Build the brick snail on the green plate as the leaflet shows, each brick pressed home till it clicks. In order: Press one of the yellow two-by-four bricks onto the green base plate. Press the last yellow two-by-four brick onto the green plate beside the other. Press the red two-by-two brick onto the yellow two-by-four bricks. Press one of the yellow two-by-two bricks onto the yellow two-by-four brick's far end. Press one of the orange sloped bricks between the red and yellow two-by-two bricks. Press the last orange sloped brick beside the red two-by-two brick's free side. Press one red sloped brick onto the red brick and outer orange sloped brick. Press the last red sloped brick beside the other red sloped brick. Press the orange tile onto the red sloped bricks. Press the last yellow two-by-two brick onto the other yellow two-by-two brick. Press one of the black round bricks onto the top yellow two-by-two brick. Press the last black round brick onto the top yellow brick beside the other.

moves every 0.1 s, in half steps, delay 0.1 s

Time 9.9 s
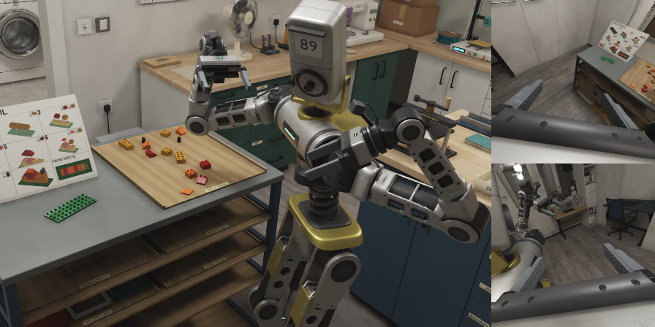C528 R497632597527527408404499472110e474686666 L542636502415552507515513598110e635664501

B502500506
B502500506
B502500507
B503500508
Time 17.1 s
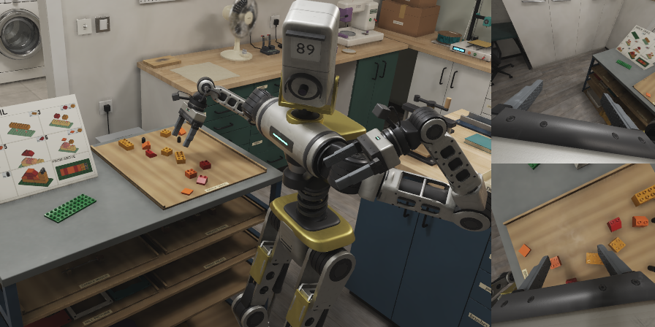C528 R455719691462590480454500589085e542700697 L553636495415552489495513599110e644664513

R497562570507530484500
R496550548505522488500
R498536524503514492500
R499518508502508496500
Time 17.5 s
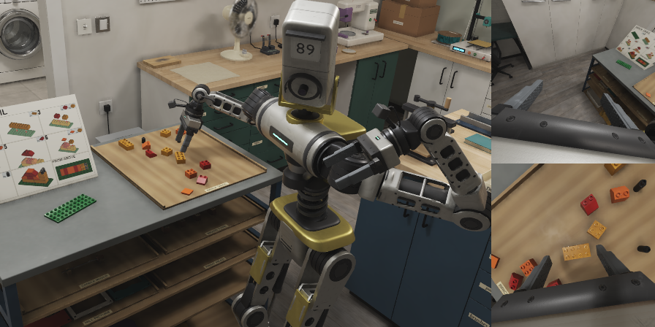C528 R454731704468594490472501596085e540699697 L553636495415552489495513599110e644664513

hold
R500500498
hold
R500502500
R500510500
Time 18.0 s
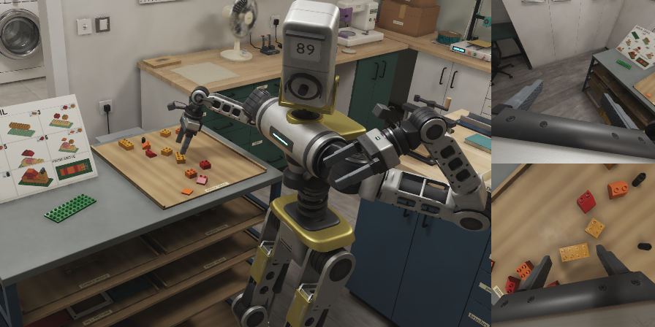C528 R454733705469595492474500597085e540700697 L553636495415552489495513599110e644664513

R500522498
R498536498
R498544500
R498538500
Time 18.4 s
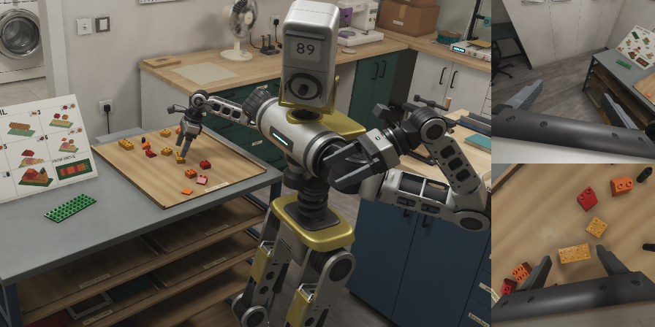C528 R454737704469595492474500597085e541701696 L553636495415552489495513599110e644664513

R498526500
R500512500
hold
R500500500
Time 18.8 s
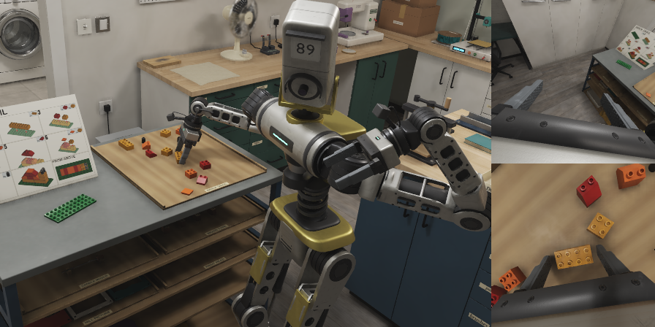C528 R454743704469595492474500597085e541702695 L553636495415552489495513599110e644664513

R500500500500500500460
R500500500500500500460
R500500500500500500460
R500500500500500500490
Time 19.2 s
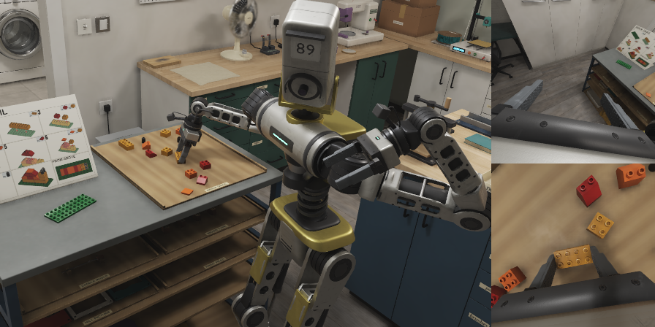C528 R454743704469595492474500597063e541702695 L553636495415552489495513599110e644664513

R500500500500500500490
R500500500500500500490
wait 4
R500484500
R496466496500502502500
R483452481500508500500
R467450463500514500500
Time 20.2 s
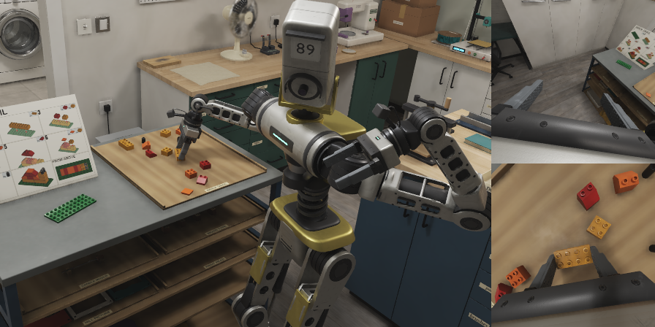C528 R453739704468594492476500597063e541702696 L553636495415552489495513599110e644664513

R448464444500518500500
R435486429500520500500e431508505
R428496420500522500500
R428500418500522500500
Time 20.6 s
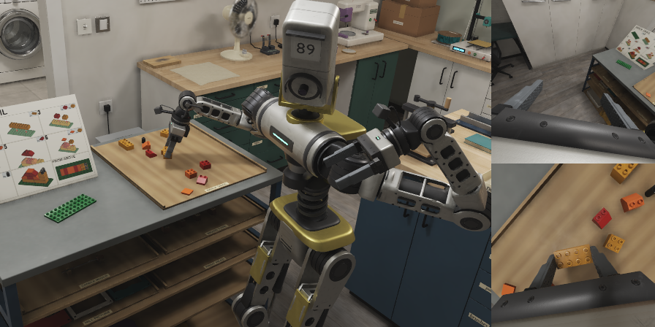C528 R441733691468595497489500599063e530702698 L554636495415552489495513599110e644663513

R430502421500522500500
R430502421498522502500
R430502421498522502500
R430502421498522500500
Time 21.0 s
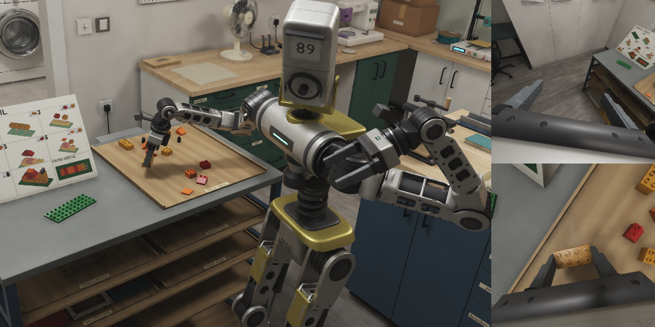C528 R426733673467595502506500600063e511701698 L553636495415552489495513599110e644664513

R430502421498522500500e400486470
R430502421498522500500e403498455
R430502421500522502500e408510437
R430502419500522502500e416518419
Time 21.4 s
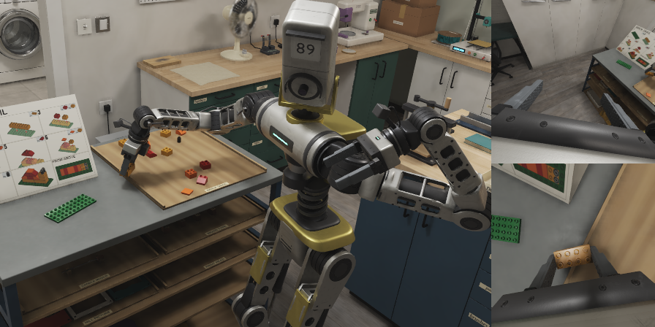C528 R411733657469595508523500597063e490698692 L553636495415552489495513599110e644664513

R430502417498520500500e418510414
R430502415498520500500e420490418
R430502417498520502500e424474422
R430502419500522502500e430472415
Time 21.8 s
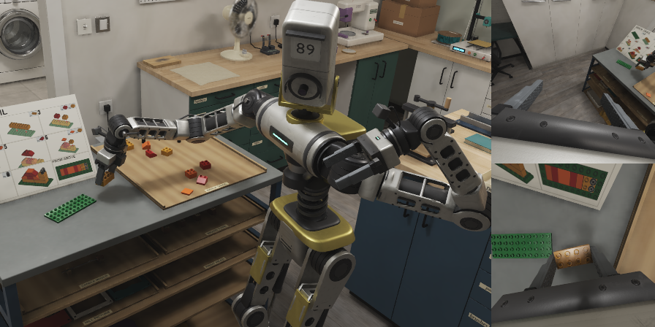C528 R396734639470595513538499592063e472699675 L553636495415552489495513599110e644664513

R432506421500520500500e439472405
R439512425498518500500e449470406
R458522447498514502500e469476435
R478528472
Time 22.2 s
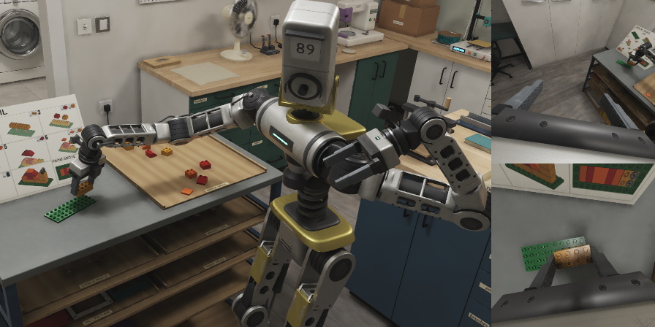C528 R382735624472595517551500586063e458692655 L553636495415552489495513599110e644663513

R493520489498502500500
hold
R500502498500500500500
hold
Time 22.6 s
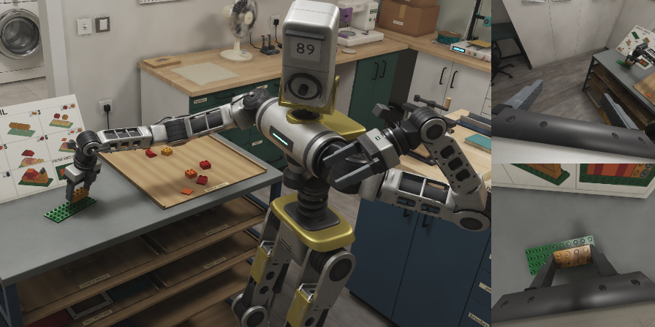C528 R380738622472595517553500585063e456691651 L553636495415552489495513599110e644664513

hold
hold
R500508500
R500516498
R500518498
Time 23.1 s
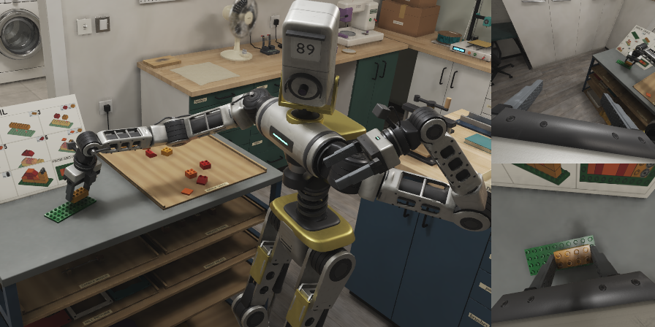C528 R380739622472594517553500585063e456691650 L553636495415552489495513599110e644664513

R500514500500502500500
R500508500
hold
hold
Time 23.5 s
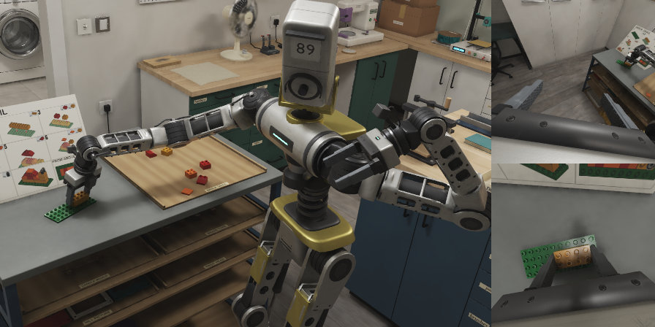C528 R380742622472595518554500584063e457692650 L553636495415552489495513599110e644664513

R500504500
R500508502
R502516502500498498500
R504522504
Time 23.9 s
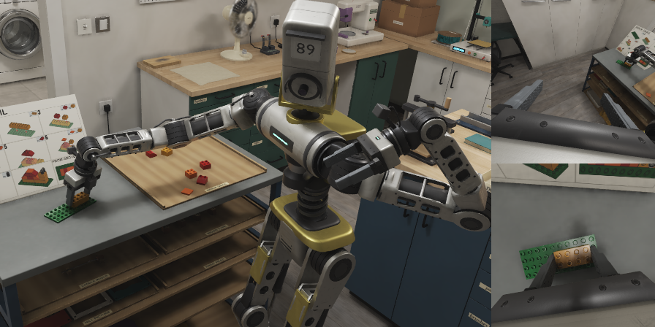C528 R380743622472594517554500584063e457692650 L554636495415552489495513599110e644664513

R504532504502500496500
R506540506502500494500
R505542508503500492500
R507546509
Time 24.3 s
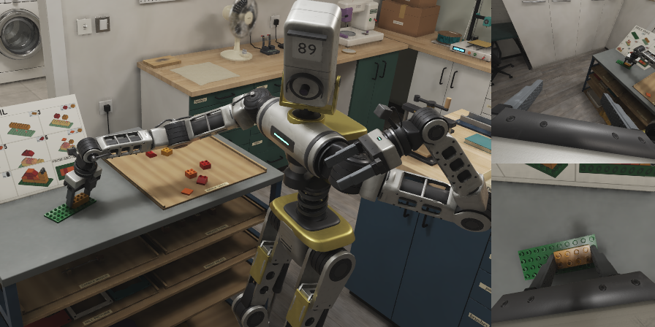C528 R380744622472594518554500584063e457693649 L554636495415552489495513599110e644664513

hold
hold
R506536506502500494500
R504524504500500496500
R502514502
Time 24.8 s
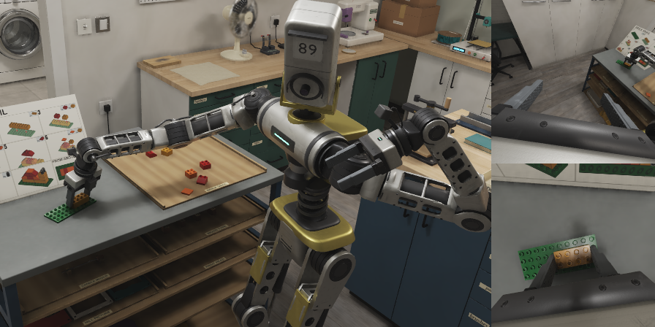C528 R380744622472594518554500584063e457693649 L554636495415552489495513599110e644664513

R502504500500498498513
R500502500
R500500500500500500500
hold
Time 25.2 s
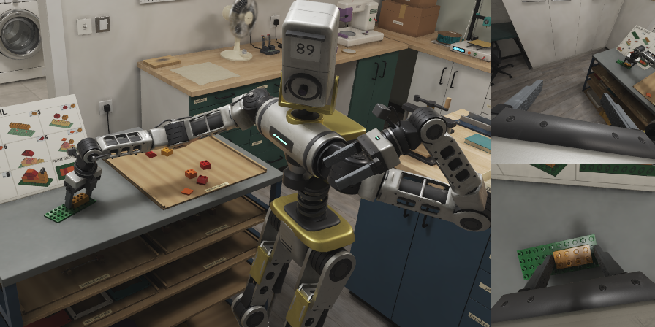C528 R380744622473595518553500585076e457693650 L553636495415552489495513599110e644664513

R500498500
R500490500
R500478500
R500460500
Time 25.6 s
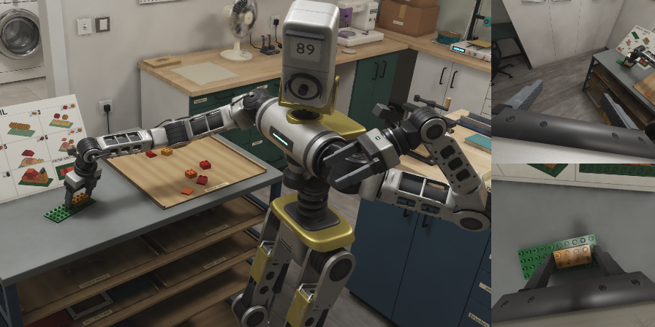C528 R380743622472595518553500585076e457692650 L553636495415552489495513599110e644663513

R500448502
R500454502
R500470500
R500486498
